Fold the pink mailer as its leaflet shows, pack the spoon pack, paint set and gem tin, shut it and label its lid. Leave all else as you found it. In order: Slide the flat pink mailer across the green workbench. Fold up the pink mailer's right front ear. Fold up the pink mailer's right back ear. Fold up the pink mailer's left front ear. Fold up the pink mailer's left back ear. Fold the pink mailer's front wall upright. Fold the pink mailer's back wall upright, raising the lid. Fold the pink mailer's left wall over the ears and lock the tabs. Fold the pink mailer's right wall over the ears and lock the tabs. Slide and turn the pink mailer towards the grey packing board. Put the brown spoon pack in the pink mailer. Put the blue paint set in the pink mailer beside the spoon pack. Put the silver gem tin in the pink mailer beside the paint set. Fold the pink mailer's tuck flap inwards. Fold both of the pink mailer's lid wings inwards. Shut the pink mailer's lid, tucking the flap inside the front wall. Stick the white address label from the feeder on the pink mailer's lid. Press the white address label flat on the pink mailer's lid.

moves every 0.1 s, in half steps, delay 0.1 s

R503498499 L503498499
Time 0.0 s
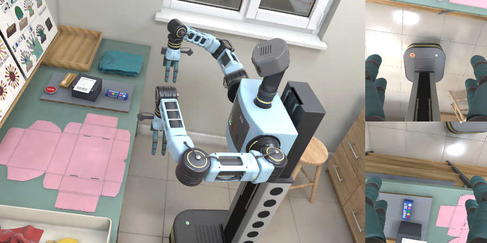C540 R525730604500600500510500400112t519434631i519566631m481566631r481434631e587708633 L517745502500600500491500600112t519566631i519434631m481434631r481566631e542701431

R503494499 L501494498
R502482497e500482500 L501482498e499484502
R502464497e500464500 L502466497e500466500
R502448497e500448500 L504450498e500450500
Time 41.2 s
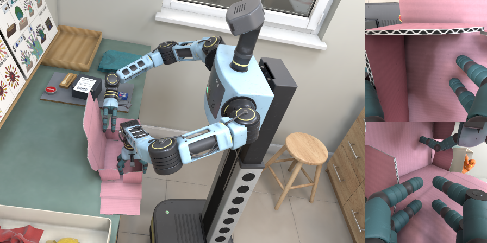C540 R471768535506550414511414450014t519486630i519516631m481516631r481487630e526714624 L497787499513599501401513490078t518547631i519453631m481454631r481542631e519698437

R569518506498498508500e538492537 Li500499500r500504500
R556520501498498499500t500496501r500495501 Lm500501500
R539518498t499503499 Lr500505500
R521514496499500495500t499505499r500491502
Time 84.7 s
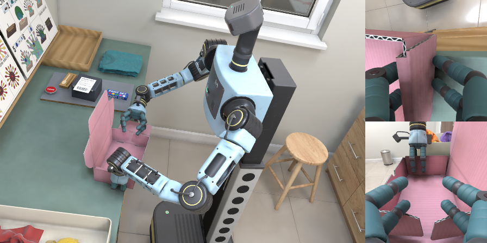C540 R489768539485514402401500515019t519479628i519515627m481514627r481484627e563734623 L487786479506594534485534407016t518516631i519483631m481483630r481515630e547722419

Rt500492502i500513503m500514503r500488503
R503502499
Rt500500501i500504501m500509502r500493502
R503508499m500507502
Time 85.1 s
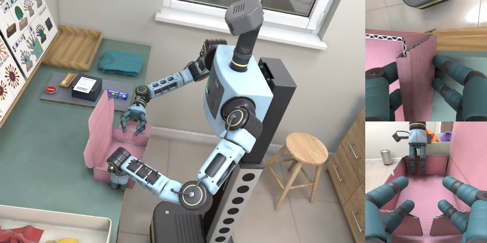C540 R489768539485514402401500515043t519470631i519530631m481526630r481475630e563734623 L487785479505594534485534407016t518516631i519483631m481483630r481515630e547722419

Rm500507502r500494501
Rm500508502r500493501
Rr500492501
Rm500508501r500492501
Rm500509501r500492501
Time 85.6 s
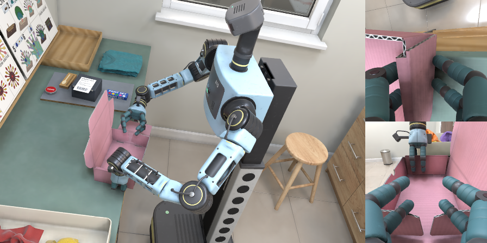C540 R489768539485514402401499515041t519471631i519529631m481526631r481471631e563734623 L487785479505594534485534407016t518516631i519483631m481483630r481515630e547722419

Rr500492501
Rr500492501
Rm500510501r500492501
Rr500492501
Rm500511501
hold
Rm500512500
hold
Rm500512500
Rm500512501
R499508502r500494500
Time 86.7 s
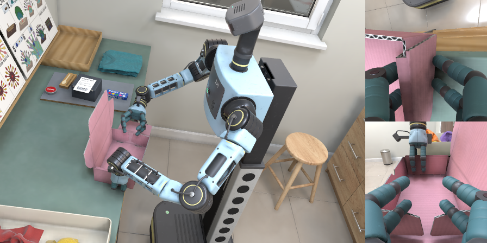C540 R490768539485514402401499515041t519471631i519529631m481527631r481471632e563734623 L487785479505594534485534407016t518516631i519483631m481483630r481515630e547722419

Rm500513501
hold
hold
Rr500495500
Rm500514501
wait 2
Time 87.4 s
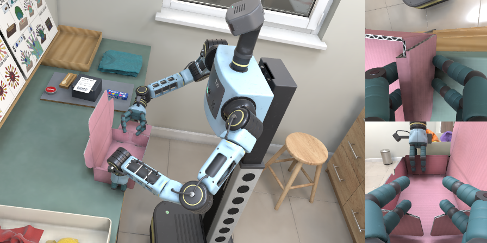C540 R490768539485514402401499515041t519471631i519529631m481527631r481471631e563734623 L487785479505594534485534407016t518516631i519483631m481483630r481515630e547722419

Rm500515501
Rr500496501
R500506500t500497500i500503501m500519501r500492501 Li500501500m500501500
R498498499i500503500m500520500 Lt500499500i500501500m500501500r500499500
R497492501t500492500i500508500m500525499r500486500 Lt500502500i500498500m500498500r500502500
Rt500485500i500515500m500531496r500477498
R502496501498500499500m500526495r500477497
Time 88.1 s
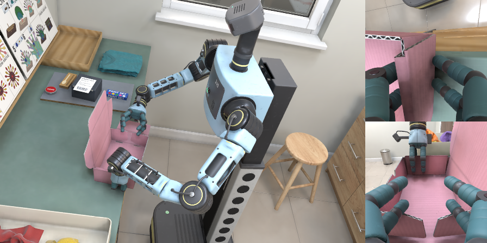C540 R489767539485515402401500515052t519465631i519534631m481545631r481462632e563734623 L487786479506594534485534407018t518516631i519482631m481482631r481516630e547722419

Rm500514497
Rm500496501r500499500
R503498499m500485503r500507502 Li500502500m500501500
R501500498m500485503r500509502
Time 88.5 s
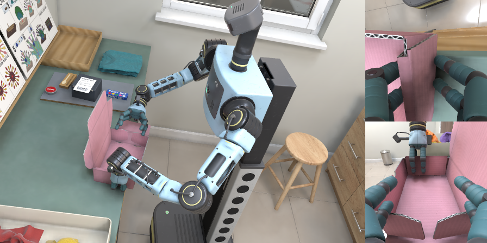C540 R489767539485514402401500515074t519455631i519545631m481560629r481446630e563734624 L487785479506594534485534407021t518518631i519480631m481480631r481518631e547722419

R500508500m500489502 Li500502499r500499500
R502514501r500504500 Li500502499m500502499
R503516499
R503516499t500502500i500498500m500497500 Li500502499
